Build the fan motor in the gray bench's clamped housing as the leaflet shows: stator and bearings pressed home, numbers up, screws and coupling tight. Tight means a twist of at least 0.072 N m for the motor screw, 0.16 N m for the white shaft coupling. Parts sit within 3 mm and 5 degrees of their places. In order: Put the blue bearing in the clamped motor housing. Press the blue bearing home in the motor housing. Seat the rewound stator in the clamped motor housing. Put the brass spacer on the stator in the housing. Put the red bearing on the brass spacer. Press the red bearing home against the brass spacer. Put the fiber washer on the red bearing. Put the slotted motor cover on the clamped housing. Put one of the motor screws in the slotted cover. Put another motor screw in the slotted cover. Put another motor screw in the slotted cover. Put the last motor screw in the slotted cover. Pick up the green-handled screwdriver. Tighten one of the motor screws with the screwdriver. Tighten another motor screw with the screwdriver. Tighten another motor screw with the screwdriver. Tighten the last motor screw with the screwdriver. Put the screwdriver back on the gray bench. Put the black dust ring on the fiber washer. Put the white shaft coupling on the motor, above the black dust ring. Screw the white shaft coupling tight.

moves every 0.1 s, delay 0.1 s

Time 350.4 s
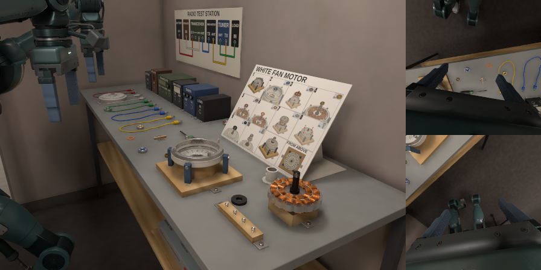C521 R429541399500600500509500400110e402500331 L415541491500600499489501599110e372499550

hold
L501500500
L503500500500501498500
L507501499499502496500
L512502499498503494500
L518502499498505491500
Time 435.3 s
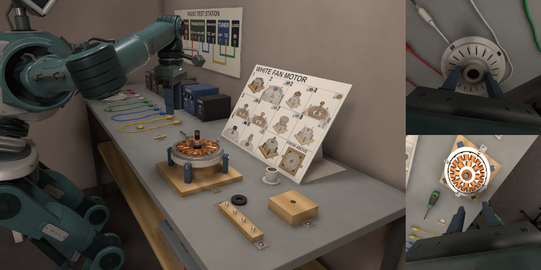C521 R478558453500600499471499404040e452518385 L370598668500600500464500407054e320530614

L500500500500500500460
L500500500500500500460
L500500500500500500460
L500500500500500500490
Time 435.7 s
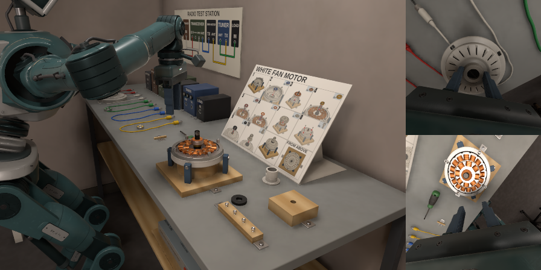C521 R478558453500600499471499404040e452518385 L370598668500600500464500407044e320530614

L500500500500500500490
L500500500500500500490
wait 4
L500496500
L501490499
L505480493
L509473484
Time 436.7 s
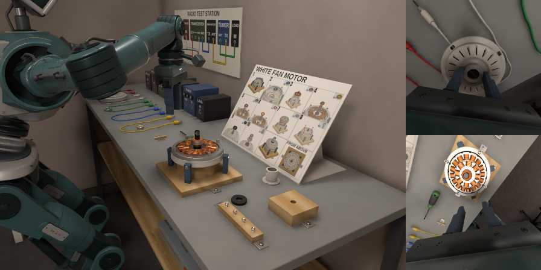C521 R478558453500600499471499404040e452518385 L371594667500600500464500407044e319529614

L515471472
L520474463
L523482458
L525488455
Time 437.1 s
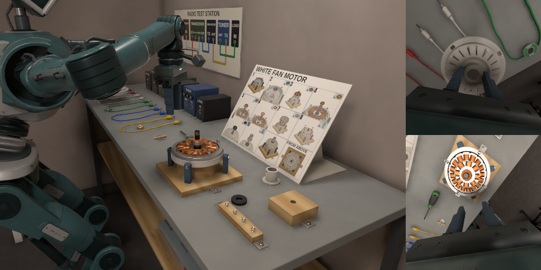C521 R478558453500600499471499404040e452518385 L379584652500600500464500407044e316529612

L526492454
L526492454500500500500
L525492454
L525492455
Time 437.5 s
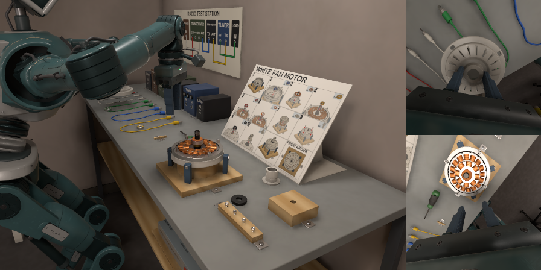C521 R478558453500600499471499404040e452518385 L391580633500600501464501407044e318528613

L526493454e519491505
L526493455e522488505
L526492455500500500500
L525492455
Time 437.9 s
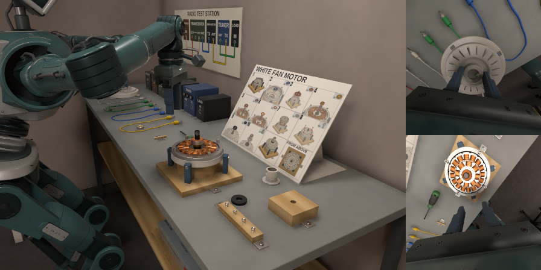C521 R478558453500600499471499404040e452518385 L402577614500600500464500407044e327524616

L525492454
L525492455
L525492455500500500500
L525493456e542484497
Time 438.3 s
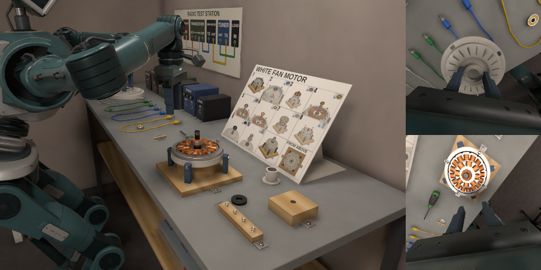C521 R478558453500600499471499404040e452518385 L414574594500600500464500407044e342520617

L526493456
L526492456500500500500
L526492455
L525492456
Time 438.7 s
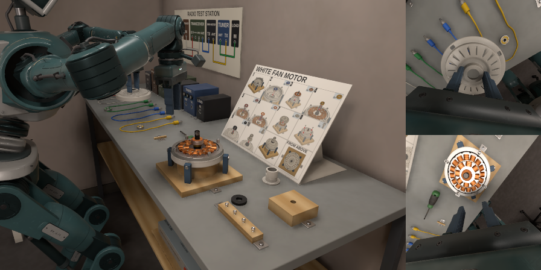C521 R478558453500600499471499404040e452518385 L425571574500600500464500407044e362513614

L525492458e543487482
L524493460
L519494467501500499500
L513496477
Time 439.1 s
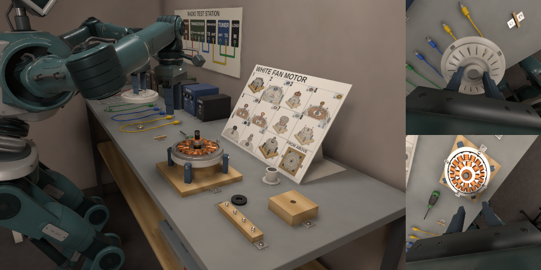C521 R478558453500600499471499404040e452518385 L435568557500600500464500407044e379509606

R499500500 L507497489
L502499497
hold
hold
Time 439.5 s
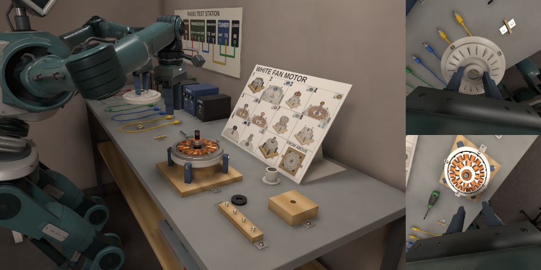C521 R478558453500600499471499404040e452519385 L437568554500600500464500407044e382508604

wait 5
B500499500
B500496500
L500499500 B500493500
B500490500
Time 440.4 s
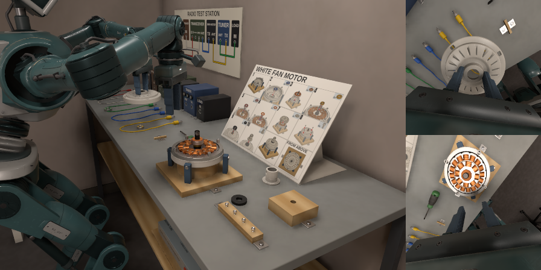C521 R478558452500600499471499404040e453519384 L437568553501600500464500407044e382508603

B500486500
B500482500
B500479500
B500476500
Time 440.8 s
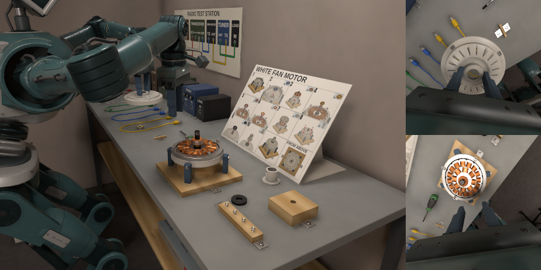C521 R481558446500600499471499404040e456519377 L440568548500600500464500407044e385508597

B500473500
B500470501
B500469501
B500467500
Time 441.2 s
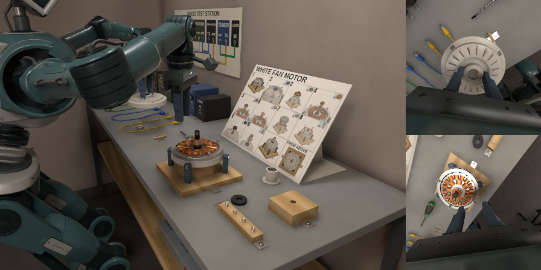C521 R487558436500600499471499404040e462519366 L446568537500600500464500407044e391508586

B500465500
B500463500
B500461501
B500461501
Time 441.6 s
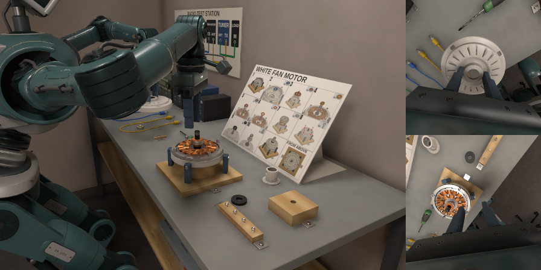C521 R494558423500600499471499404040e469519352 L453568524500600500464500407044e398508572

B500461500
B500461500
B500461500
B500462501
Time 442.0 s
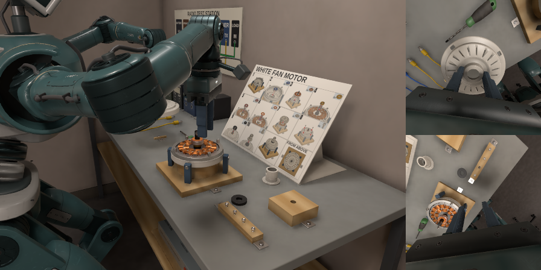C521 R502558408500600499471499404040e477519338 L461568509500600500464500407044e406508557

B500462501
B500464500
B500466500
B500467500
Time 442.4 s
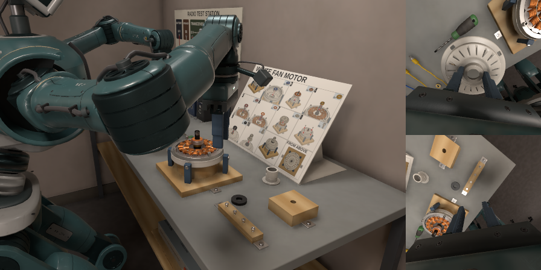C521 R510558394500600499471499404040e485519324 L468568495500600500464501407044e413508543

B500469501
B500473500
B500475500
B499478500
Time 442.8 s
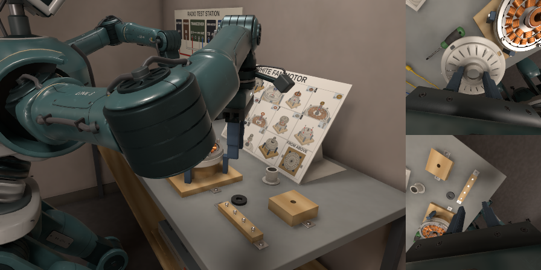C521 R516558383500600499471499404040e491519313 L474568484500600500464500407044e419508532

B499481501
B500484500
B501488500
B500491500
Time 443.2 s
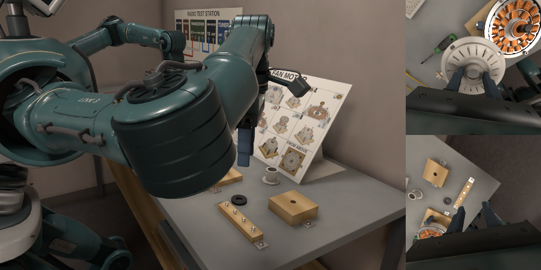C521 R519558376500600499471499404040e494519307 L478568477501600500464501407044e422508526

hold
hold
hold
hold
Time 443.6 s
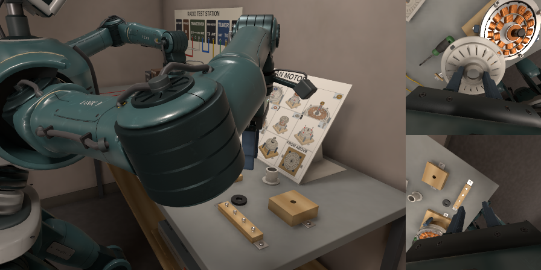C521 R520558375500600499471499404040e494519306 L478568475500600500464500407044e423508525

hold
L502492494
L506485486
L510482475500501500500
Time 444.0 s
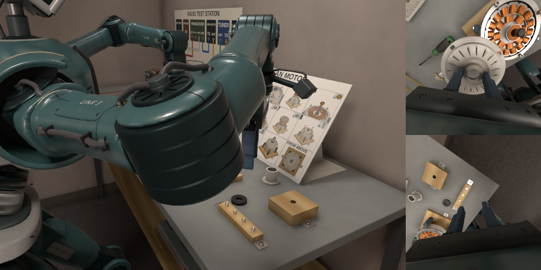C521 R520558375500600499471499404040e495519306 L479566474501600500464500407044e425507524

L514484466
L515490462
L515497462500501500500
L512500469
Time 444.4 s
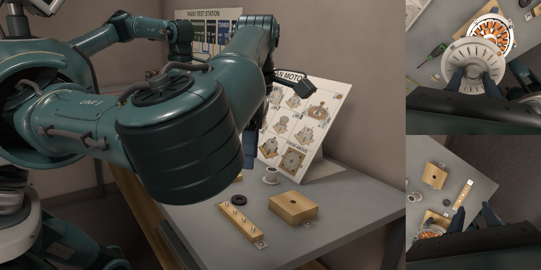C521 R520558374500600499471499404040e495519306 L485560459500600500463500407044e436504513

L509501479
L504501490
L501500497
hold
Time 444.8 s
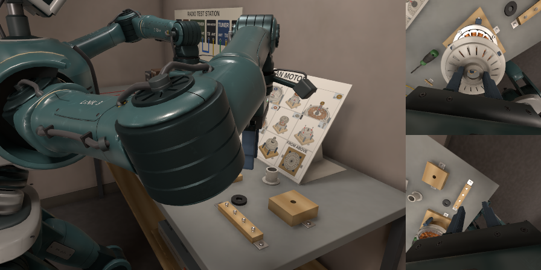C521 R520558375500600499471499404040e495519306 L488561452500600500463500407044e440504509

hold
L508502498
L516505495
L517509494
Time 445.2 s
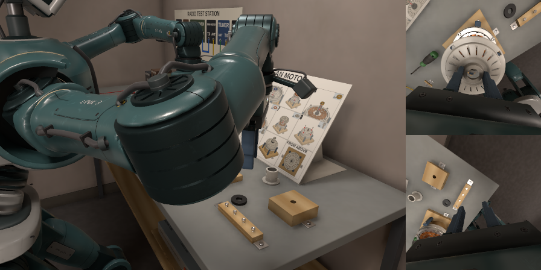C521 R520558375500600499471499404040e494519306 L491562451500600500463500407044e442504507

L514513495
L508518498
L503520500
L500520500e503506499
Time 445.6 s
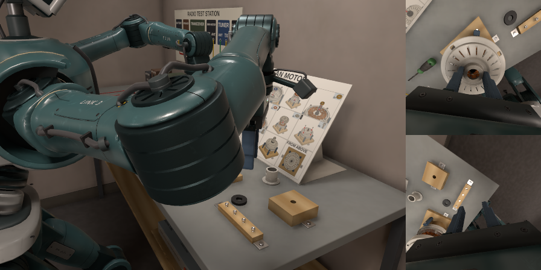C521 R520558375500600499471499404040e494519306 L495569450500600500463500407044e446508505

L500517500
L500512500
L500508500
L500506500
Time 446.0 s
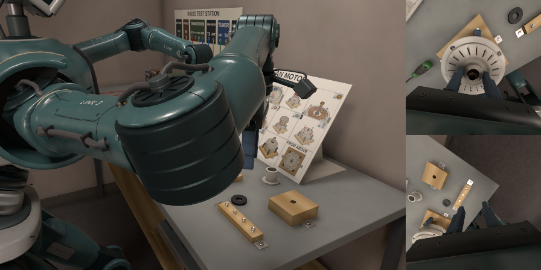C521 R520558375500600499471499404040e494519306 L496575449500600500463500407044e446510505

L500506500
hold
hold
hold
L500502499
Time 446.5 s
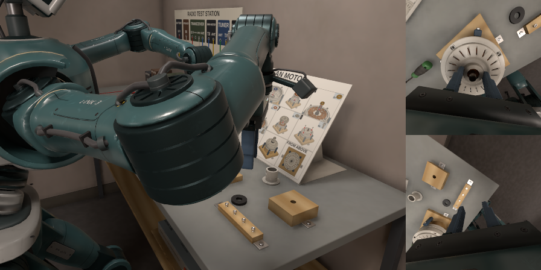C521 R520558374500600499471499404040e495519306 L496576450500600501463501407044e446511505

L500499499
L499498500
L499497501
L499499502
L500501501
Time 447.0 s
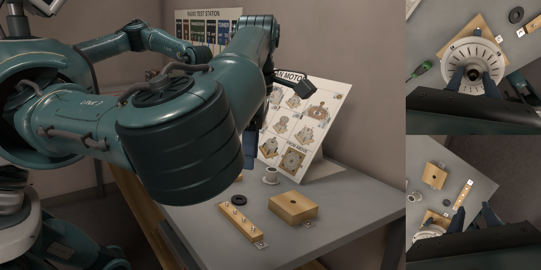C521 R520558374500600499471499404040e494519306 L495575450500600500463500407044e446510505

L500502501
L500502500
L500503500
L500503500
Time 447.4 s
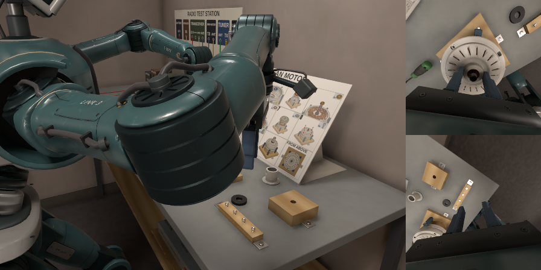C521 R520558374500600499471499404040e494519306 L495576450500600500463500407043e446511505

hold
hold
L499500500501499500500
L499500500501498500500
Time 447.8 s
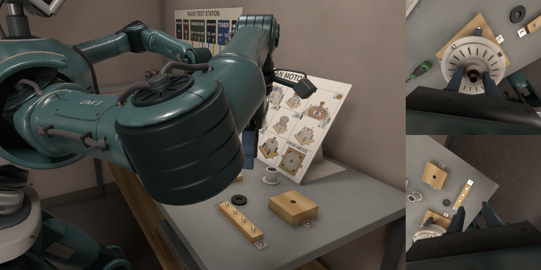C521 R520558375500600499471499404040e495519306 L495577450500600500463500407043e446511505

hold
hold
L500501500500500500512
hold
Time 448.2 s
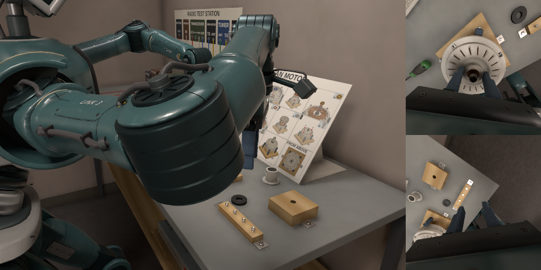C521 R520558375500600499471499404040e495519306 L495577450500600500465500406049e446511505

hold
hold
R500500501 L500499500
R499499505500499500500 L500495500
R498501510500497500497 L500490500
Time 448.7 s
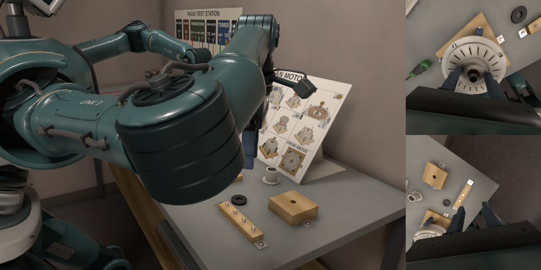C521 R520558375500600499472499404040e495518307 L495576450500600500465500407055e446511505

R496514518500494500500 L500486500
R495528525500491500497 L500484502
R494536529501487500500 L500482509500501500500
R494537530501485500497 L498482518500504500493
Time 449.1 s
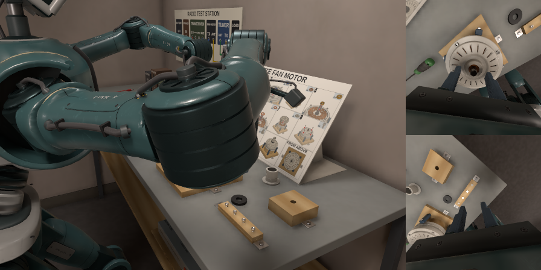C521 R518568385500600499484499401034e500518313 L495569451500600500464500407055e444508506

R493538530501485500500 L496489532500508500500
R493538530500485500497e518503527 L495498543500512500500
R494537529501486500500e516503526 L494506547500515501500
R495534526501488500497 L494510545499517501500
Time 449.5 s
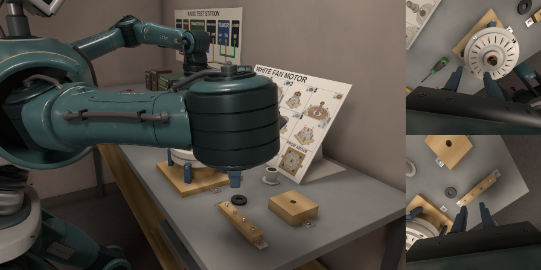C521 R515584398500600500506500400028e508520324 L493567468500600500449500414048e436509516

R496528517501492500500 L495513542499517500500
R498520509500496500497 L495516539500517500500
R500510503500498500500 L496518537500517500500
L496519538500518501500
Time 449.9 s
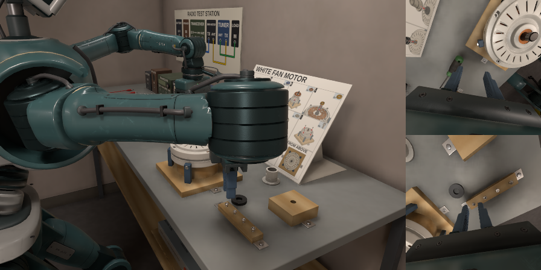C521 R514593403500600500515500401022e511523330 L491574486500600500429500430048e427515525

R500500500 L496520539500517501500e482510513
L495522540500517500500e482510512
L496523539500515500500
R500500500500500500497 L496523536500513500500
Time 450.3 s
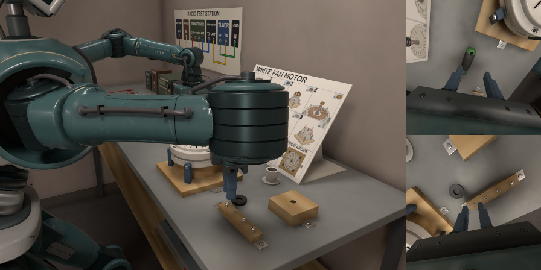C521 R514593403500600500515500401022e511523330 L488584503500600500414500449048e419520530

R500500500500500500497 L497520525500509500500
L498517514500505500500
L500510506500503500500
hold
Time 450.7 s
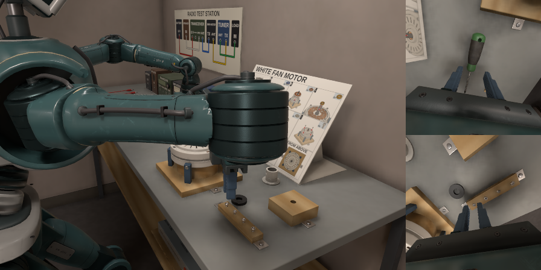C521 R514593403500600500515500401019e511523330 L487591511500600500410500457048e417524532

hold
hold
hold
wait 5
R501508500
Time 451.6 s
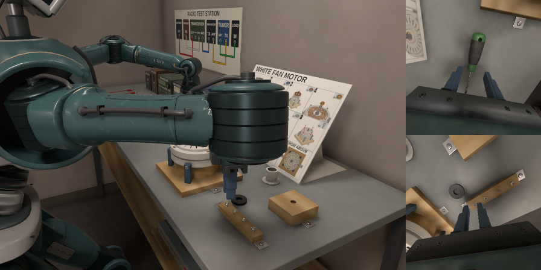C521 R514593403500600500515500401019e511523330 L488591510500600500409500458048e417524531

R501515500
R501516500
R501512500
R500506500
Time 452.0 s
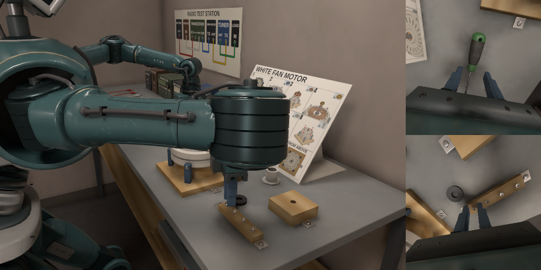C521 R515599403500600500515500401019e511525331 L488591510500600500409500458048e417524531

R500502500
hold
R500500500500500500495
hold
R500500500500500500495
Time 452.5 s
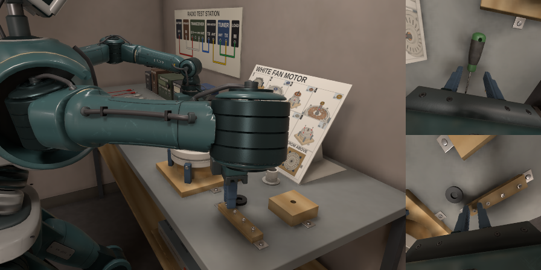C521 R515600403500600500515500401014e511525331 L488591510500600500409500458048e417524531

R500500500500500500495
hold
R500500500500500500497
hold
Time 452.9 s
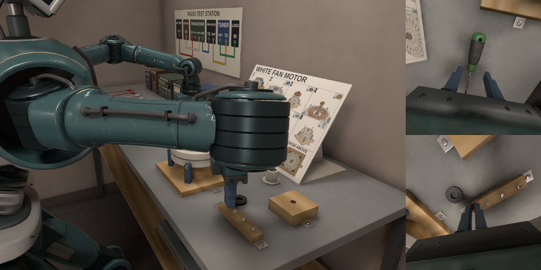C521 R515600403500600500515500401008e511526331 L488591510500600500409500458048e417524531

hold
hold
hold
R500493500
R500486501
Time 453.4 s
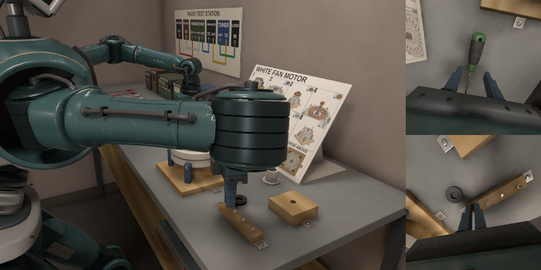C521 R515599403500600500515500401008e511525330 L488591510500600500409500458048e417524531

R500478509500499500500
R500472519500497500500
R500469530500495500500e507482527
R500468539500494500500
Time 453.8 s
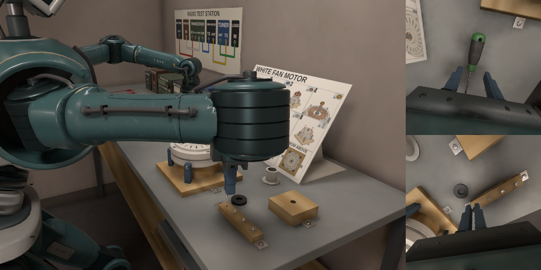C521 R515589408500600500518500402007e513520336 L488591510500600500409500458048e417524531

R500469543500492500500
R500470543500491500500
R500471544500491500500
R500475545500490500500
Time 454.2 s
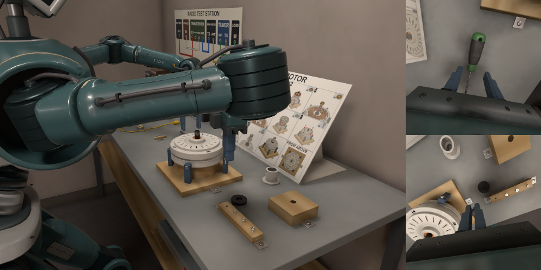C521 R515576427500600500529500404007e515514355 L488591510500600500409500458048e417524531

R500483548500490500500
R500492551500491500500
R500499551501492500500
R500503548501494500500e491503545
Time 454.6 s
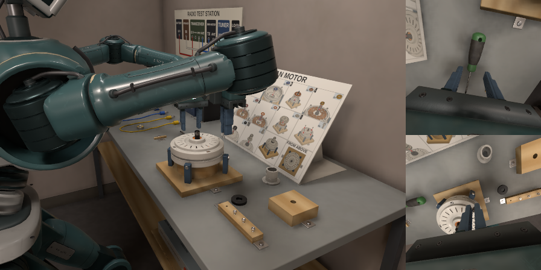C521 R515569448499600499543500410007e514513376 L488591510500600500409500458048e417524531

R500509534500496499500e492504533
R501514517500497499500e496506517
R501511506
hold
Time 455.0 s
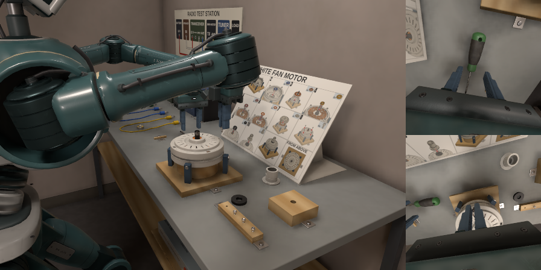C521 R515573460500600499548500412007e511515386 L488591510500600500409500458048e417524531

hold
hold
R495502496
R490503493
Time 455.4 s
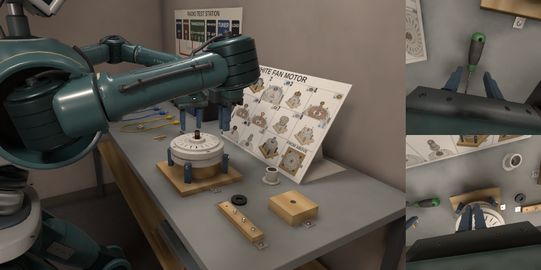C521 R514574460500600500548500412007e511515385 L488591510500600500409500458048e417524531

R492505494
R497506498
hold
R500501500
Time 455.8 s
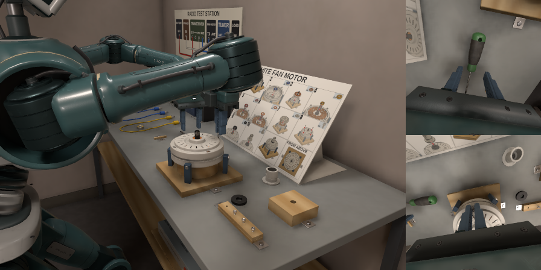C521 R512576458500600500548500412007e512515384 L488591510500600500409500458048e417524531

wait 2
R500501500
R500503500
R500505500
R500505500
